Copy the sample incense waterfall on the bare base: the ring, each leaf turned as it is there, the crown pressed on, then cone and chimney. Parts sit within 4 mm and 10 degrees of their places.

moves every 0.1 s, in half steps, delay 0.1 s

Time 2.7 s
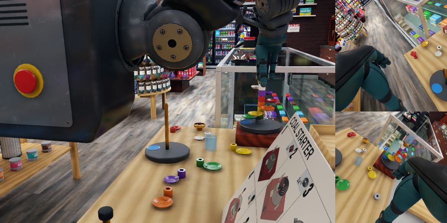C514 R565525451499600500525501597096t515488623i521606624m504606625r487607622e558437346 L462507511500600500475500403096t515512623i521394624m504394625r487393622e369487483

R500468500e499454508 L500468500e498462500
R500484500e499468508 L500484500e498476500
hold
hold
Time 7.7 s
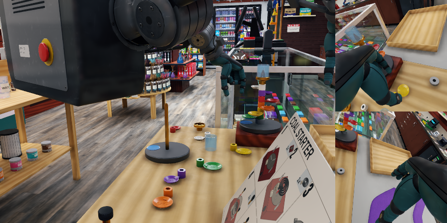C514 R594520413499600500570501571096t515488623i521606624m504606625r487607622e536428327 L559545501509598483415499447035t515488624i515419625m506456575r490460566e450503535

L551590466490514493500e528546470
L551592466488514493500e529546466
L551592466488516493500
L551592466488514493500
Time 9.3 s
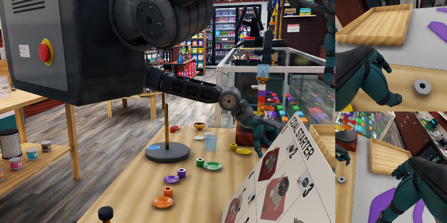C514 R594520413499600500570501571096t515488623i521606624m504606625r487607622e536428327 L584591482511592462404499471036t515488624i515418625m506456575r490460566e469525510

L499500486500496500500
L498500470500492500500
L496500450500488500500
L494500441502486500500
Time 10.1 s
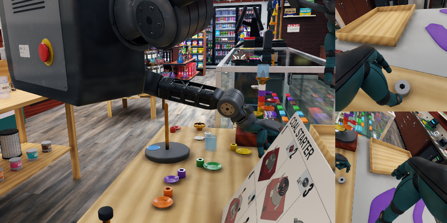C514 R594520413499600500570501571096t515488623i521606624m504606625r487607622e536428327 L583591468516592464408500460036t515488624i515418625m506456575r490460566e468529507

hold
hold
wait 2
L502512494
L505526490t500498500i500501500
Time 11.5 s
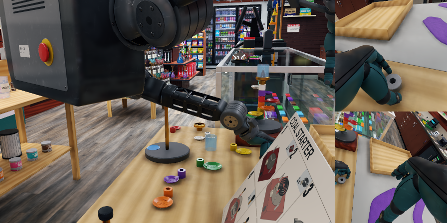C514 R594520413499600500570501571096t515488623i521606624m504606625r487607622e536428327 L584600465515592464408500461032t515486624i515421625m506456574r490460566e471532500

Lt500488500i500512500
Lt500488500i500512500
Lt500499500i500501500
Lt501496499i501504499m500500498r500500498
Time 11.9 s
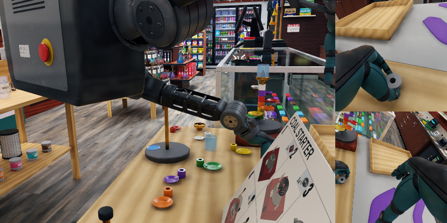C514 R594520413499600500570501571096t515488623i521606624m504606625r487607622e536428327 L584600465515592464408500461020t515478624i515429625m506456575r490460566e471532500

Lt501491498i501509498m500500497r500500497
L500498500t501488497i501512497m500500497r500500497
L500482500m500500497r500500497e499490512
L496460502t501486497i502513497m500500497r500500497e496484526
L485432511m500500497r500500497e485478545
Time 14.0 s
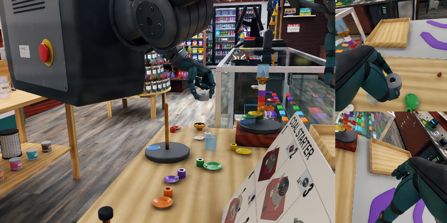C514 R594520413499600500570500571096t515488623i521606624m504606625r487607622e536429327 L528544497509592462403500475018t515476624i516431625m506455563r490457556e418507542

L399504559498508502500e382466489
L404508555e391462482
L414512550500504500500
L433518537
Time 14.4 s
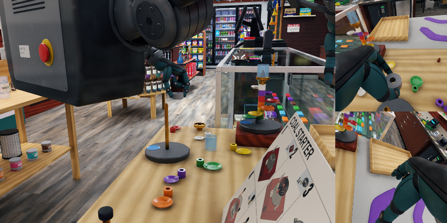C514 R594520414499600500570500571096t515488623i521606624m504606625r487607622e536429327 L507545509508592461402500479018t515476624i516431625m506455563r490457556e393501540

L458518525
L481512511
L494504504500502502500
hold
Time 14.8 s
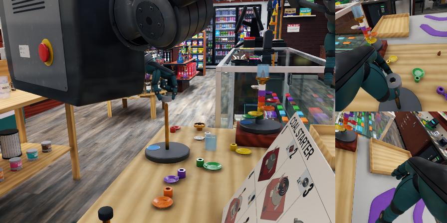C514 R594520413499600500570501571096t515488623i521606624m504606625r487607622e536428327 L499548513508592461402500480018t515476624i516431625m506455563r490457556e382498536

hold
L502504502500498500500
L502506502
L500508502500498500500
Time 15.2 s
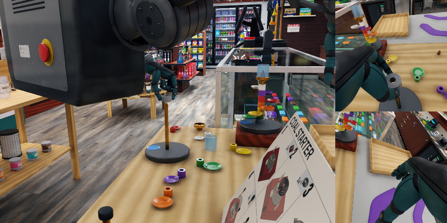C514 R594520413499600500570501571096t515488623i521606624m504606625r487607622e536428327 L499549513508592461402499480018t515476624i516431625m506455563r490457556e382498536

L500508502
L500512502
L500514500
L500518500
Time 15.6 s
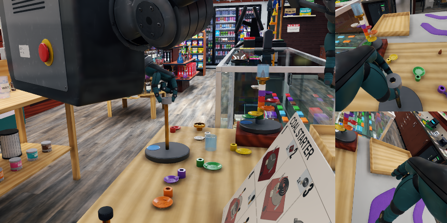C514 R594520413499600500570501571096t515488623i521606624m504606625r487607622e536428327 L499551514508592461402499479018t515476624i516431625m506455563r490457556e382498536

L500524500
L500528500
L502534500
L502546500
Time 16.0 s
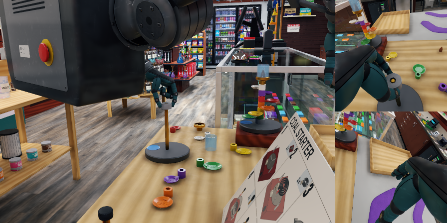C514 R594520413499600500570501571096t515488623i521606624m504606625r487607622e536428327 L499556514508592461402499479018t515476624i516431625m506455563r490457556e382500536

L502564500
L502580500
L500590500
L500594500
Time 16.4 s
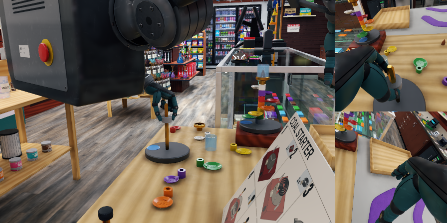C514 R594520413499600500570501571096t515488623i521606624m504606625r487607622e536428327 L499570514507592461402499479018t515477624i516432625m506455563r490457556e384504536

L500592500e518528499
L500582500
L502568500
L500552500
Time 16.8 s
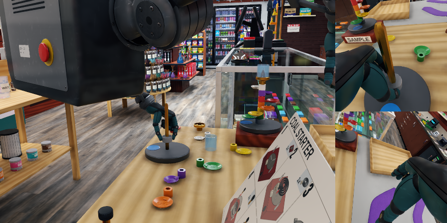C514 R594520413499600500570501571096t515488623i521606624m504606625r487607622e536428327 L499590514507592461402499479018t515477624i516432625m506455563r490457556e389512535

L500536500t502489498i501509498
L500518502t501496499i500503499
Lt500501500i500499500
Lt499503500i500497500
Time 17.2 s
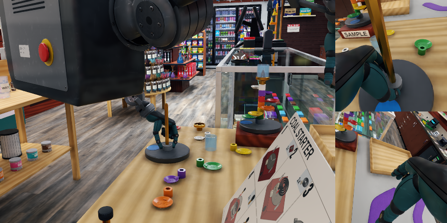C514 R594520413499600500570501571096t515488623i521606624m504606625r487607622e536428327 L499595514508592461402499479019t516477624i516431625m506455563r490457556e390514535

Lt499505500i500495500
L500500500t500506500i500493500m500501505r500502504
Lt500504500m500501506r500501505
Lm500500506r500501505
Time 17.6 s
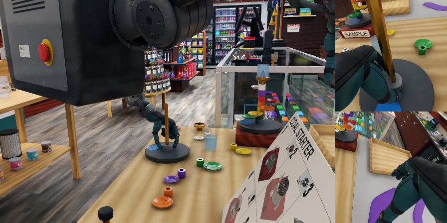C514 R594520413499600500570501571096t515488623i521606624m504606625r487607622e536428327 L499595514508592461402499479028t515483624i516425625m506456566r490458558e390514535

Li499499500m500500506r500501506
Lm500500505r500501505
Lr500501504
Lm500500502
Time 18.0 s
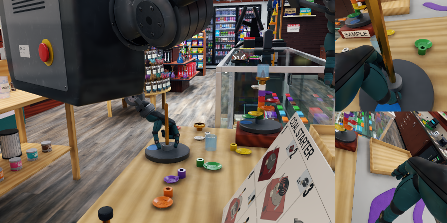C514 R594520413499600500570501571096t515488623i521606624m504606625r487607622e536428327 L499595514508592461402499479030t515484624i515423625m506456573r490459565e390514535

hold
L500498502
L497486512
L494470526t500499500
L491446541t501495500i501504500m500500499r500500499
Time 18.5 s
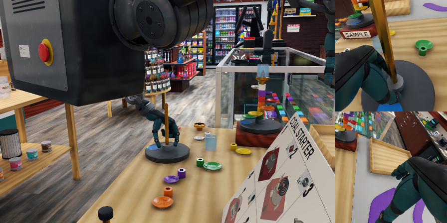C514 R594520413499600500570501571096t515488623i521606624m504606625r487607622e536428327 L499593515508592461402499479030t515484624i515423625m506456574r490460566e389513535

L490426549t500500501i500500501m500501500r500500501
L493404534t500496500i500504500r500500499
L497392512t500501500i500499500m500500501r500500501
L500386500
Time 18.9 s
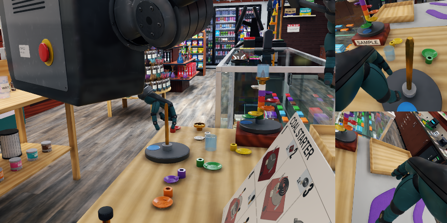C514 R594520414499600500570501571096t515488623i521606624m504606625r487607622e536428327 L497576523508592461402500479025t515481625i515425625m506457574r490460566e385506536

L502386498500498500500
L502384498
L500384498e490462501
L500386500
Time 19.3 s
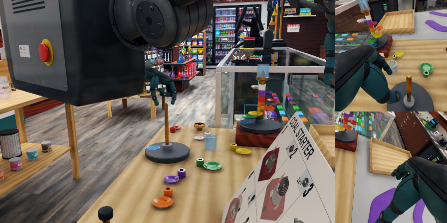C514 R594520413499600500570501571096t515488623i521606624m504606625r487607622e536428327 L498552523509592462402500478027t515482624i515424625m506456575r490460566e381499535

L502386498
L504386494500498500500
L509388489500496500500
L522400472498490500500
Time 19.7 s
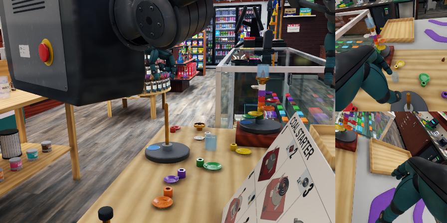C514 R594520413499600500570501571096t515488623i521606624m504606625r487607622e536428327 L498528522509592462403500477027t515482624i515424625m506456575r490460566e380492536

L540418449498486500500
L556448428500480500500e570488527
L564478417500474500500
L567508413500470500500
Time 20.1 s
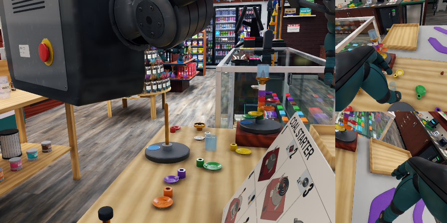C514 R594520413499600500570501571096t515488623i521606624m504606625r487607622e536428327 L507513510513592463406500466027t515482624i515424625m506456575r490460566e389490540

L562532416500468498500
L549562434500468498500
L534588452500468498500
L520606471500468500500e546550497
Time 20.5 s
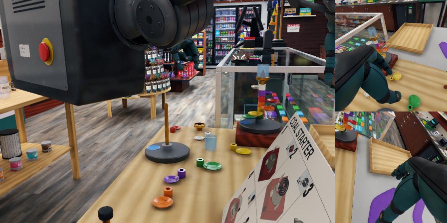C514 R594520413499600500570501571096t515488623i521606624m504606625r487607622e536428327 L519522495521592467416500446027t515482624i515424625m506456575r490460566e409493544

L511612483500470500500e531552494
L507616490500472500500e525560488
L505616490500474498500e521566484
L505614490500474498500e524568478
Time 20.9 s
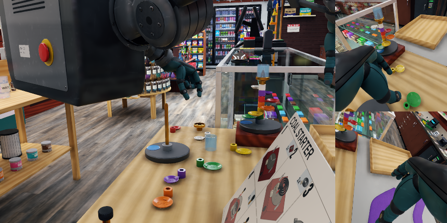C514 R594520413499600500570501571096t515488623i521606624m504606625r487607622e536428327 L521546491527592472429500430027t515482624i515424625m506456575r490460566e416504542

L505614490500474500500e524568476
L505614490502472500500e526568472
L505614490502472500500e526568468
L505608492500474500500e523562468
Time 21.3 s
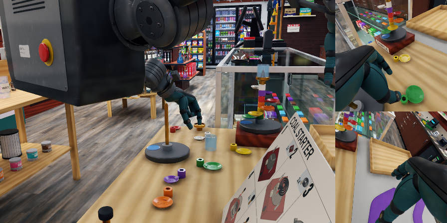C514 R594520413499600500570501571096t515488623i521606624m504606625r487607622e536428327 L522570490533592478444500417027t515482624i515424625m506456575r490460566e421518537

L502598494500478500500e519554467
L500572496502484500500e512540475
L500548498502488500500e507526483
L500524500
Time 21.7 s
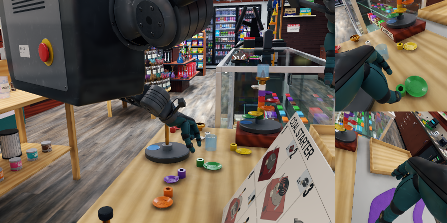C514 R594520413499600500570501571096t515488623i521606624m504606625r487607622e536428327 L523588489535592484456501410027t515482624i515424625m506456575r490460566e425529531

hold
hold
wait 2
L506512498
L510524495498500498500
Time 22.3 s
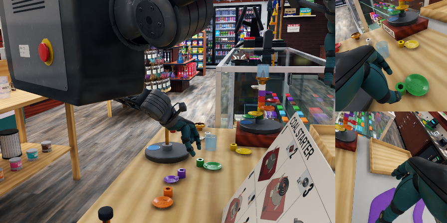C514 R594520413499600500570501571096t515488623i521606624m504606625r487607622e536428327 L523590489535592484457501410027t515482624i515424625m506456575r490460566e426531529

L513532491t500495500i500504500m500500499r500500499
L511532493t500497500i500503500
L510530495t500495499i500505499
L508524497t500496500i500504500
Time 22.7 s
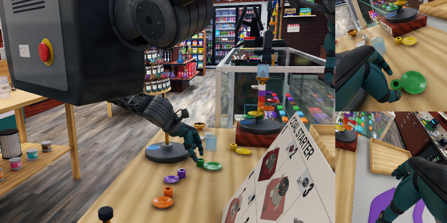C514 R594520413499600500570501571096t515488623i521606624m504606625r487607622e536428327 L525596487536592484457501410023t515480624i515426625m506456574r490460566e427534527

Lt500490500i500511500m500500501r500500501
L502504500t500490501
Lt500499500i500501500
Lt500495498i501504498m500500499r500500499
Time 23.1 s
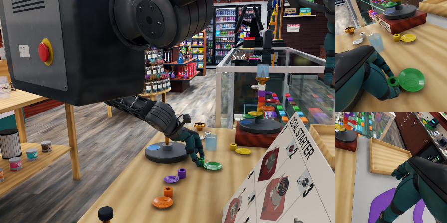C514 R594520413499600500570501571096t515488623i521606624m504606625r487607622e536428327 L526599487536592484457501410011t515472625i515435625m506457574r490460566e428535526

L500500500t501490496i502510497m500500497r500500497
L500496500t501487496i502513496
L500482500i501512497m500500497r500500497e503488508
L500464500500504500500m500500497r500500497e503480516
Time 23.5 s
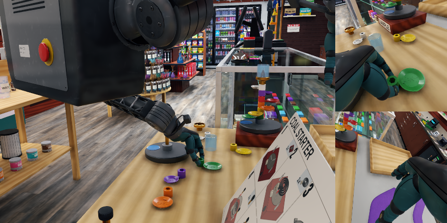C514 R594520413499600500570501571096t515488623i521606624m504606625r487607622e536428327 L526599487536592484457501410009t515470623i516436625m507456572r490460564e428535526

L502442502500516500500m500500497r500500497e492466527
L500432504500530502500m500500497r500500497e481454535
L502434504500544500500e473440540
L502444504500554500500m500500497r500499497e469434540
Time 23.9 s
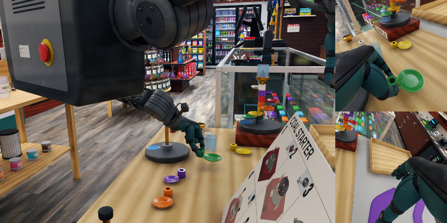C514 R594520413499600500570501571096t515488623i521606624m504606625r487607622e536428327 L526588487534592480448500415009t515470624i515436625m507456569r490460560e427529531

L502448504500558500500e471430538
L502448504500560500500m500500497r500499498
L502448502498560502500
L502446502498560502500m500499498r500499499
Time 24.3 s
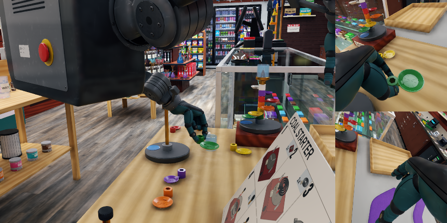C514 R594520413499600500570501571096t515488623i521606624m504606625r487607622e536428327 L527577487523592469419501442009t515470624i515436625m507456565r490459557e421515539

L504446502498558500500
L504448502498558500500e515410517
L504450502500556500500m500499499r499499499
L506452502500552500500
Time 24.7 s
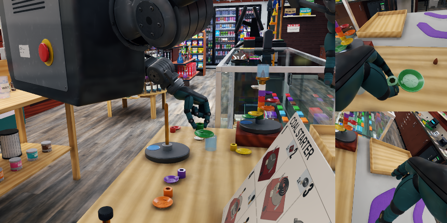C514 R594520413499600500570501571096t515488623i521606624m504606625r487607622e536428327 L526566487508592461402500480010t515470624i515436625m507455564r490458556e422499543

L504454502500552500500
L504452500498554500500
L502448498498558500500
L502448498498560502500
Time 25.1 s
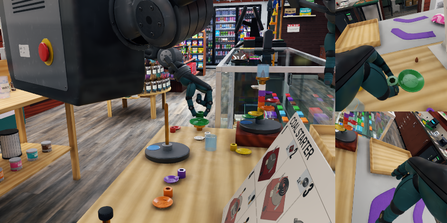C514 R594520413499600500570501571096t515488623i521606624m504606625r487607622e536428327 L527554488492592461402500522010t515470624i515436625m507455563r489457556e427489543

L498452500500560500500
L494458506500558500500
L487468511498558500500e541506491
L483476517498560500500e539500491
